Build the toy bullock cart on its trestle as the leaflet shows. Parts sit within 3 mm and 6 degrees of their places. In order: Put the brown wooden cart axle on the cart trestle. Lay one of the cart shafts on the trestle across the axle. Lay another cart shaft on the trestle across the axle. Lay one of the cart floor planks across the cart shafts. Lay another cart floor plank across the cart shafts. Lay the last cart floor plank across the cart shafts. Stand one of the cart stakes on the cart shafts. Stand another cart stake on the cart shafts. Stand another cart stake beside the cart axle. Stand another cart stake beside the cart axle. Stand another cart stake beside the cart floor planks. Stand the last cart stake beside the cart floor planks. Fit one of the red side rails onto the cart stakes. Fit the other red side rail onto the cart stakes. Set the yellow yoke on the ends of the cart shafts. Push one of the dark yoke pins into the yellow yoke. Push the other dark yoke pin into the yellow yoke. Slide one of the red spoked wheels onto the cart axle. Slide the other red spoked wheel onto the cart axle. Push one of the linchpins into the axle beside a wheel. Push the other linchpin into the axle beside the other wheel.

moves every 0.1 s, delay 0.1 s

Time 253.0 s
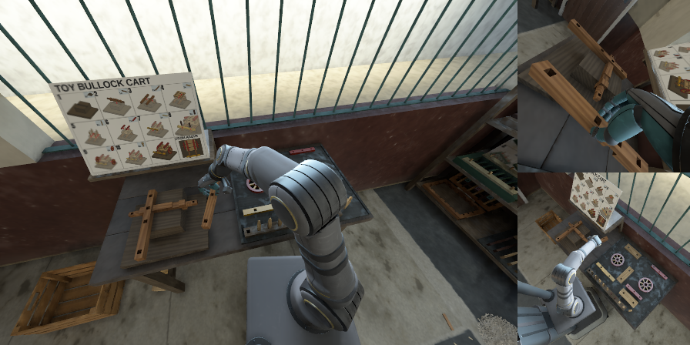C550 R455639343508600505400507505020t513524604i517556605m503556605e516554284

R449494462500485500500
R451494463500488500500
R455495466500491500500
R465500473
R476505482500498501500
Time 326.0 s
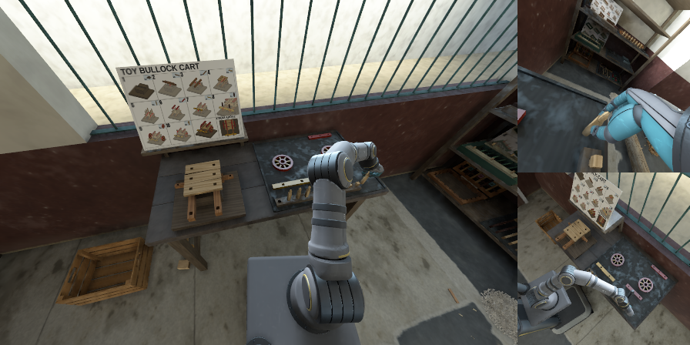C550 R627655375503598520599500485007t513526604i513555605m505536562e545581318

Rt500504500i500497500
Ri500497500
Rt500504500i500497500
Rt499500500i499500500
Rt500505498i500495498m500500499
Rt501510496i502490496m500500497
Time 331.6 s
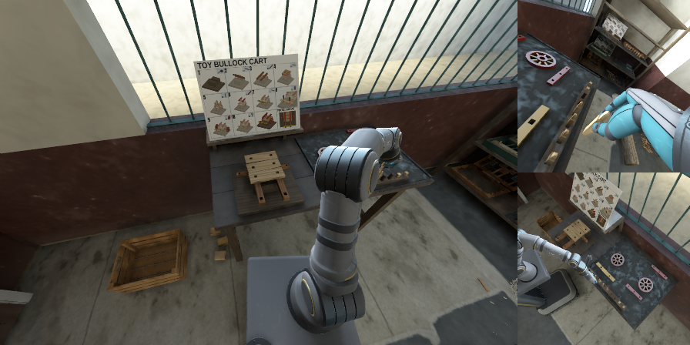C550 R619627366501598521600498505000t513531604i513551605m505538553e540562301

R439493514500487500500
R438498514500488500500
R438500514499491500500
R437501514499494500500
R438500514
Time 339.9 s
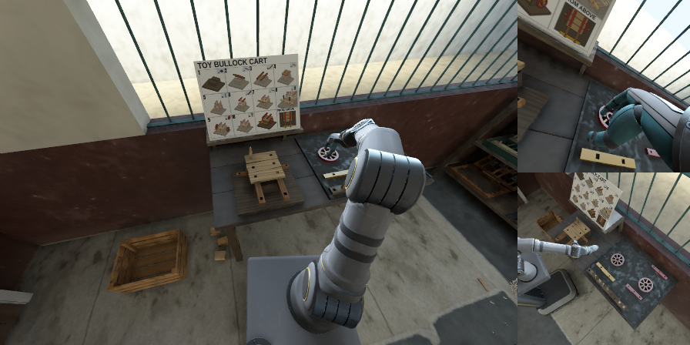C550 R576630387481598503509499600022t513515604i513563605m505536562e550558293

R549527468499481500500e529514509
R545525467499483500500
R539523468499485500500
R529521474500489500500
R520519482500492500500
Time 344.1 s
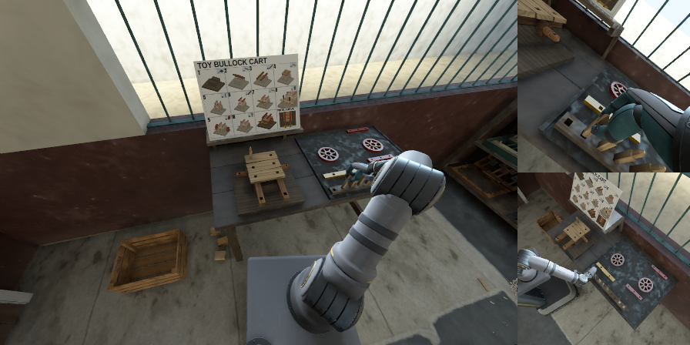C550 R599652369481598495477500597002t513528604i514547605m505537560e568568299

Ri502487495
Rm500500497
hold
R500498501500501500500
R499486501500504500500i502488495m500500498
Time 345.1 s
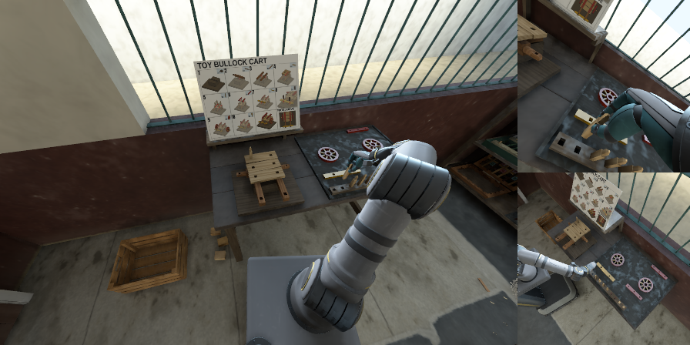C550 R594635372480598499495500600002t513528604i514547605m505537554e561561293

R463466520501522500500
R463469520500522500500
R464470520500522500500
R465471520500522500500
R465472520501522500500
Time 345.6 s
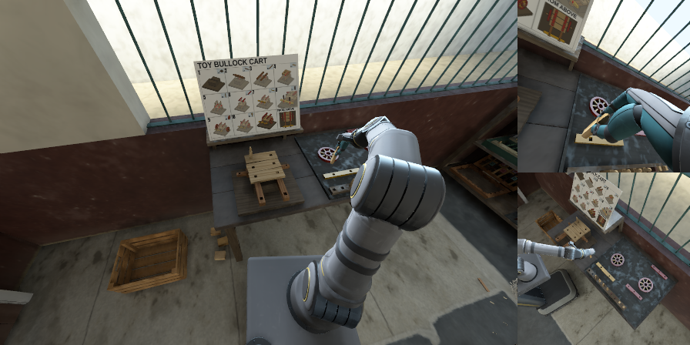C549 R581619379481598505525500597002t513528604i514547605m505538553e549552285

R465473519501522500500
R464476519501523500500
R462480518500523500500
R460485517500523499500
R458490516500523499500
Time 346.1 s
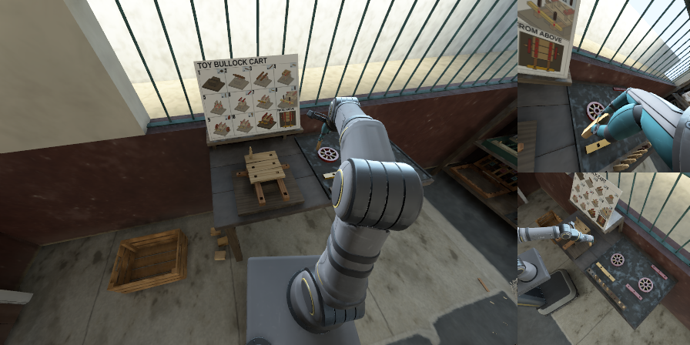C550 R561610389484598512559499581002t513528604i514547605m505538553e540553284

R456497515501523499500
R454505514501523500500
R453512512501522500500
R453518510500522500500
R452523508500522500500
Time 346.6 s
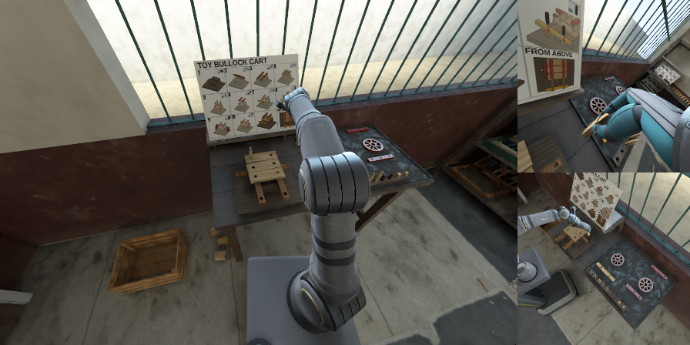C550 R541611395490598517583498555002t513528604i514547605m505538553e529557291

R452527507500522500500
R452528507500521499500
R455528506500519499500
R464526505500514500500
R476522503500510500500
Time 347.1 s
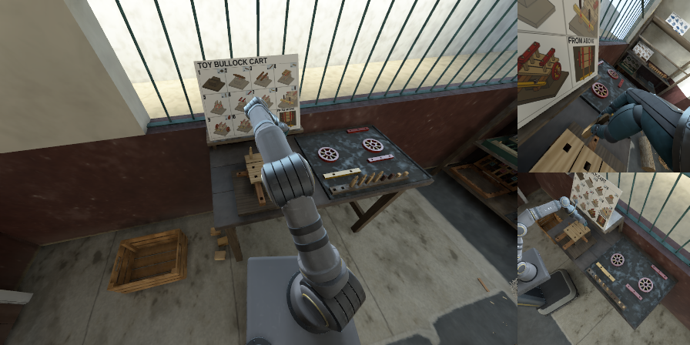C550 R520622398498598519597497526002t513528604i514547605m505538553e515570303

R488514502
R496506501500503500500
R500501500
R501499500501500501500
hold
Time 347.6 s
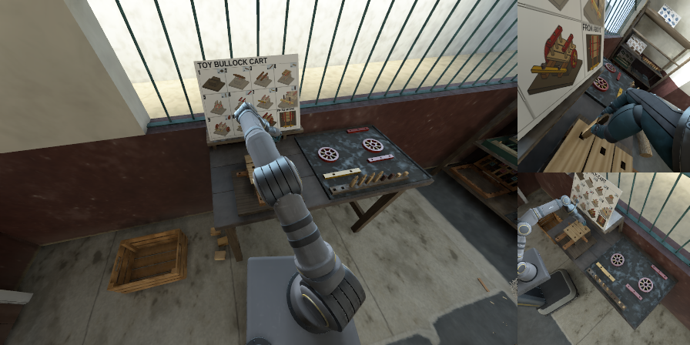C550 R515627399499598519598497519002t513528604i514547605m505538553e511576307

hold
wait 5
R502500500
hold
hold
hold
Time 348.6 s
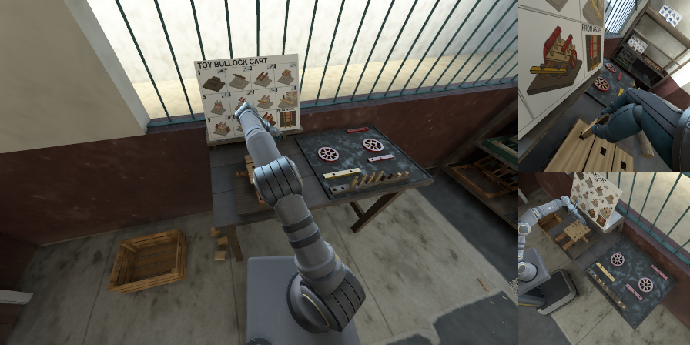C550 R516627399498598520598498519002t513528604i514547605m505538553e512575306

hold
R502500500
R502501500499500500500
R502502500
R502503500
R501505500
R501508500
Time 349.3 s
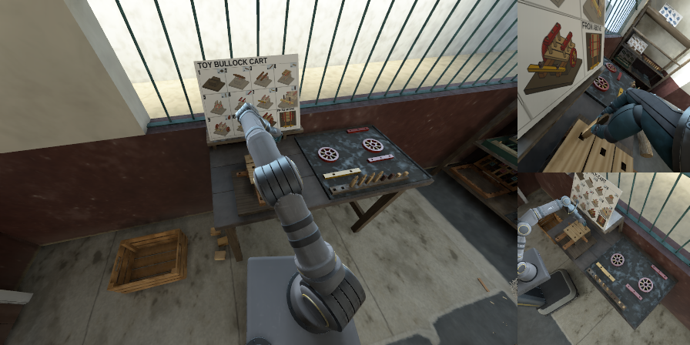C550 R516628399498598519598498519002t513528604i514547605m505538553e512576307

R501509500
R501508500
R500507500
R500508500
R500508500
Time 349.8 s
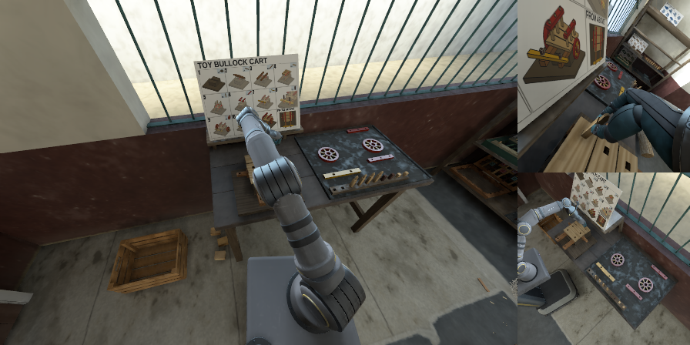C550 R516631399498598519598498519002t513528604i514547605m505538553e511576307

R501507500
R501505500
R501504500
hold
hold
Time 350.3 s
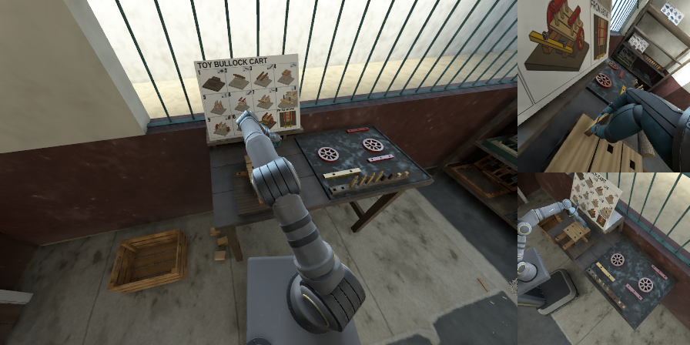C550 R516635399498598519598498519002t513528604i514547605m505538553e511577307

hold
Rt502510497i502491497
Rt501503499i501497499
Rt500499500i500501500
Ri499501500
Rt499498500i499502500
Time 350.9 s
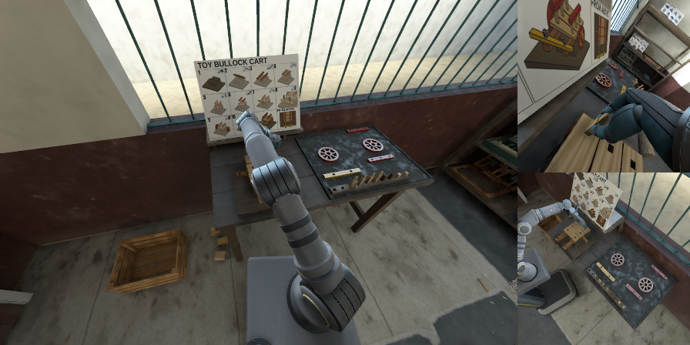C550 R516635399498598519598498519004t513527604i514548605m505538553e511577307

R501498500t500498500i500502500
R501490498t500494500i500507500m500500501
R502480496500499501500t500489500i500513500m500501503
R504470496500496501500i499513500m500500504
R508463499500491501500t500494500m500499507
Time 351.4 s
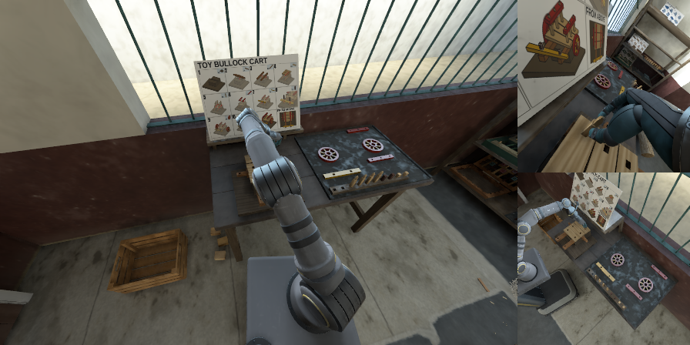C550 R516631398498598519598498520017t513519604i513557606m505538554e511576306

R519460504500486500500
R533461508500482500500m500499505
R547475509500480500500
R555490509500479500500
R556504507500478500500m500500501
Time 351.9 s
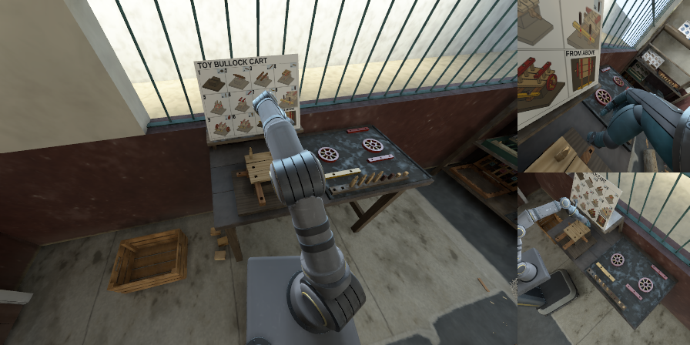C550 R529616400493598518590499543023t513515604i512564605m505537562e519567301

R554511505500478500500
R552515502500478501500
R549516499500478501500
R548515497500478501500
R546515495500478500500
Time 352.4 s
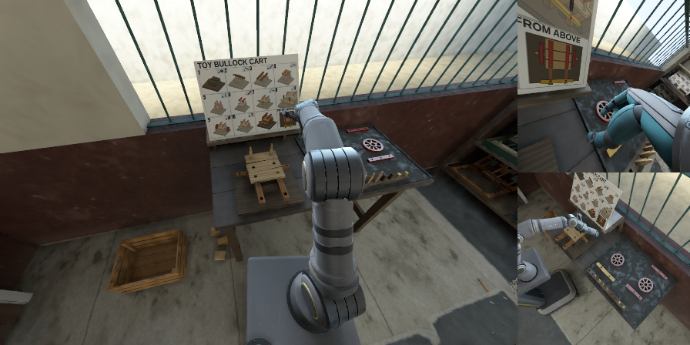C550 R551622402487598514570500571023t513515604i512564605m505537562e532561298

R545515493500477500500
R544515490500477500500
R544514488500477501500
R544514486500478501500
R544515483500478501500
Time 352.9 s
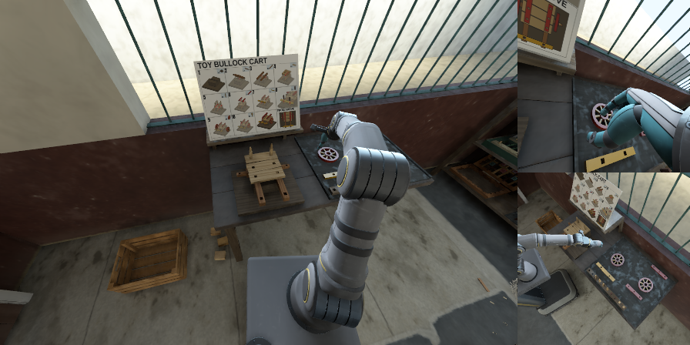C550 R571629398482598508542500591023t513515604i512564605m505537562e548560297

R543515481500477500500
R544516477500477500500
R544516474501477500500
R545517470500478500500
R545517467500478500500
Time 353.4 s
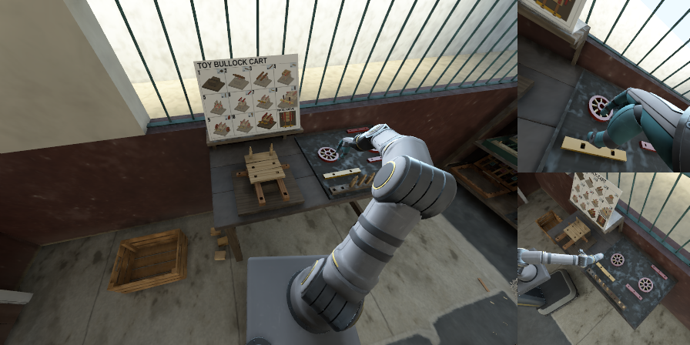C550 R590636388481598502508500600023t513515604i512564605m505537562e566564295

R543517465500480500500
R540517465500482501500
R530517471500486500500
R520516479499490500500
R510511489499494500500
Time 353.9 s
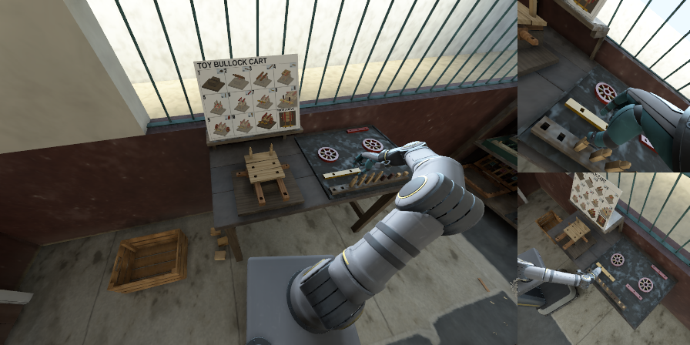C549 R606638372481598497481500598023t513515604i512564605m505537562e578566290

hold
hold
R500500500
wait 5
R499500501
hold
hold
R499500500
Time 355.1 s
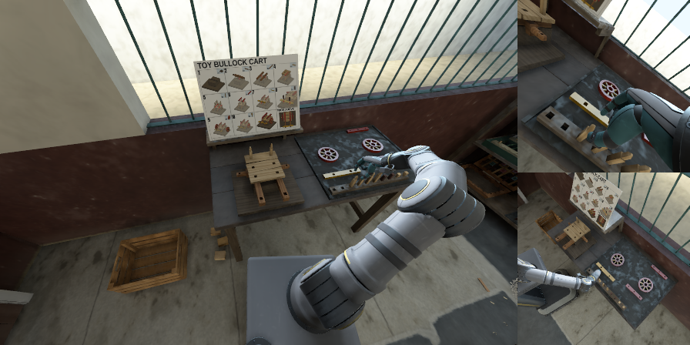C549 R610643370481598495477501597023t513515604i512564605m505537562e583571290

hold
hold
R500508500t500503500i500497500
R500516500t500505500i500494500
R500523500501500500500
R500524500t500504500i500494500
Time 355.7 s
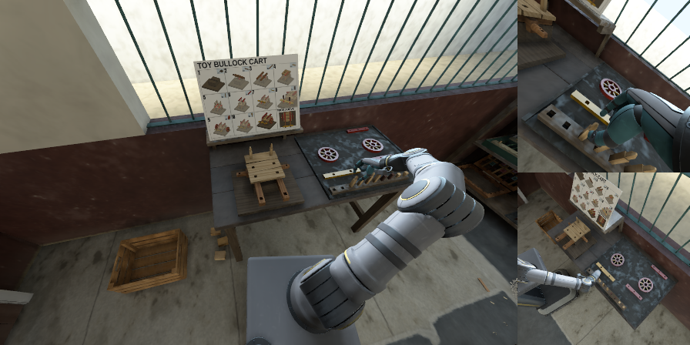C549 R610646370481598495477501597020t513517604i513562605m505537562e584572290

R500521500t499504500i500494500
R500517500i500494500
R500510500t500504500i501494500
Rt500504500i501494500
Ri501494500
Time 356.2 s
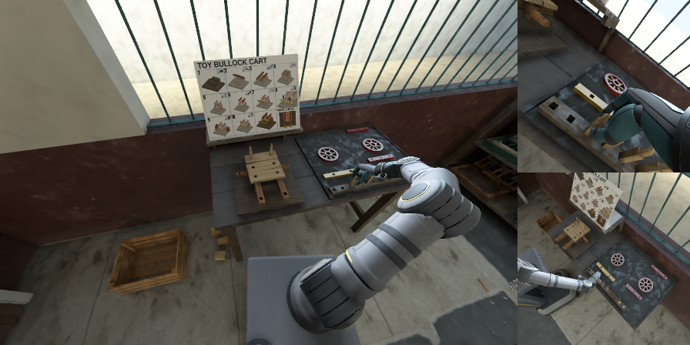C550 R609657371481598496477500597009t512523604i513552606m505537562e585578292

Rt500504500i500494500
Rt500504500i500494500
Rt500502500
Rt500504499i501494498
Rt501509497i502489495m500500497
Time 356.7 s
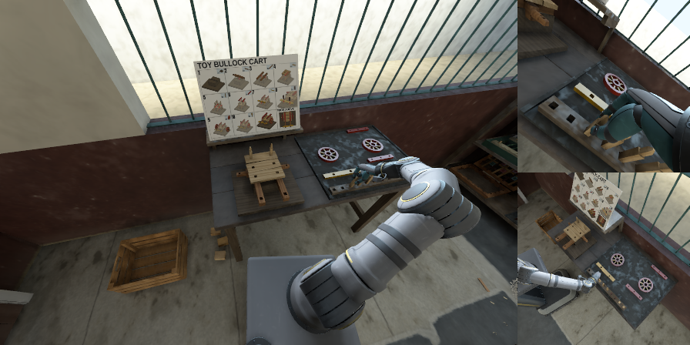C549 R610654370481598496477500597004t513525605i513547606m505537562e586575291

Rt502514495i503486493
R500499500i502488494
R500493500t501515496i502487495m500500497
R500486500
R500481500m500500497
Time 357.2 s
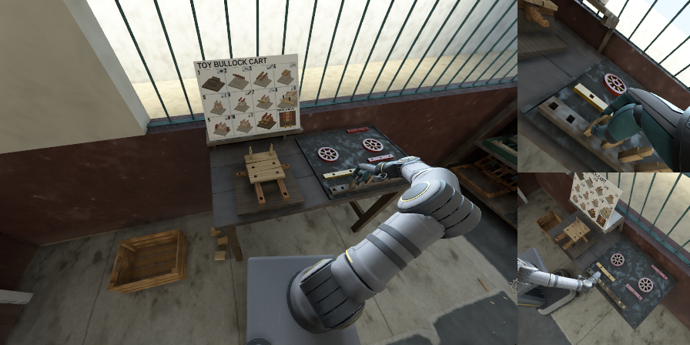C549 R610653371481598496477500597002t513526604i514546605m505537559e586574291

R500481500
R500487500
Rt503513496i503485494m500500498
hold
hold
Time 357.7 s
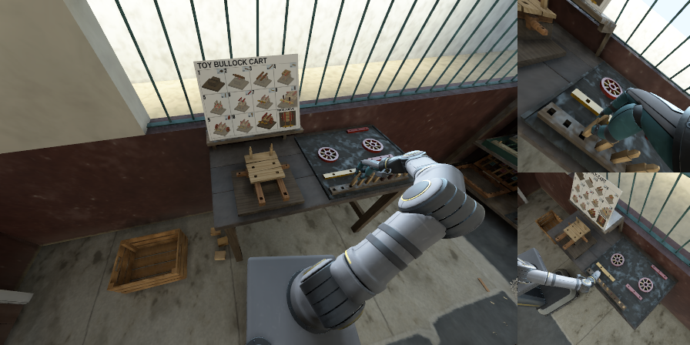C549 R610648370481598496477500597002t512527604i516546606m505537555e584572290

R491492508500504500500m500500498
R482485516500507500500
R469480525500512500500
R460480531500515500500
R453480533500518500500t504514496m500501499
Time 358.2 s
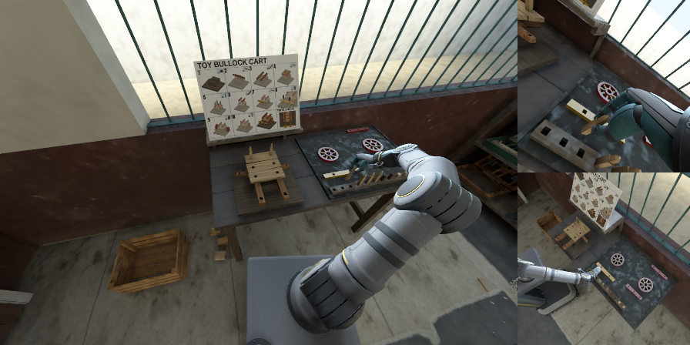C549 R603643376480598498487500599002t512527604i518545606m506537553e580569291

R450480532500520500500
R451480527499522500500t505514495
R452480524499522500500
R453482520500522500500
R454483517500522500500t505513495i498485493
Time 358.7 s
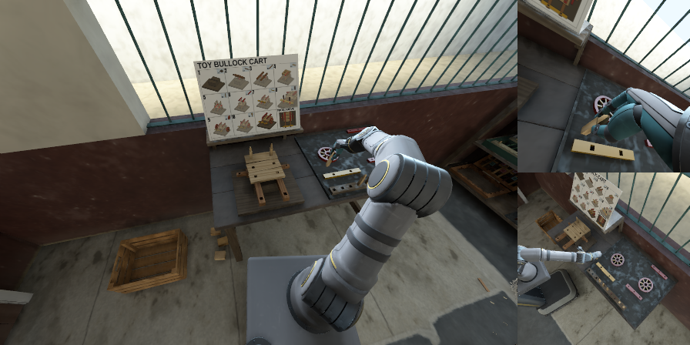C550 R583637389480598502516501599002t512527604i518545606m505538552e563563295

R454485513500523500500
R454486510500523500500t506513496
R454487507500523501500
R454488504500522501500
R454489501499522500500
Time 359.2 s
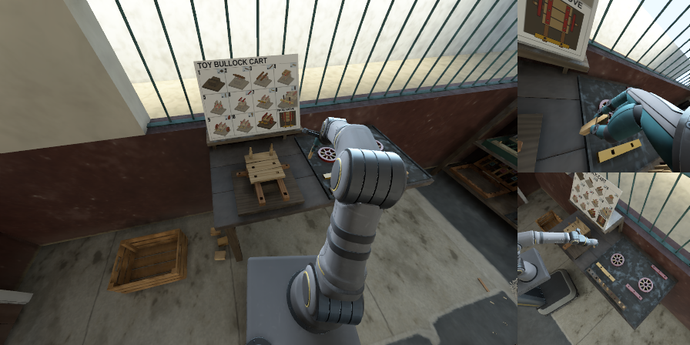C550 R562631395482598508548501588003t514526604i519545606m505538552e544558295

R453491498499522500500
R452492496500523500500
R451494493500523500500
R449495489500523500500
R448496485500522501500
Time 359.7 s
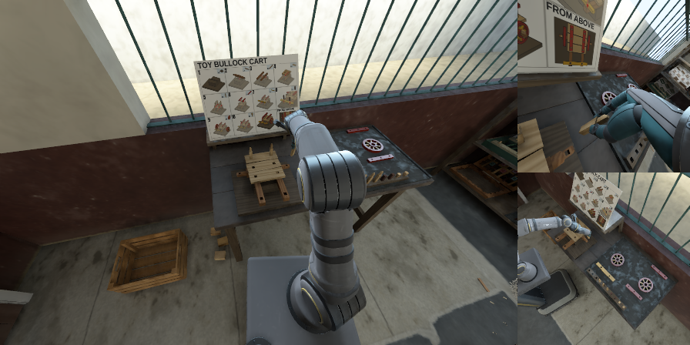C550 R539626393486598514577502563003t515526604i519545606m505538552e529558293

R446497480500522501500
R445498476500522501500
R445499472499521500500
R445499470499520500500
R447501473499518501500
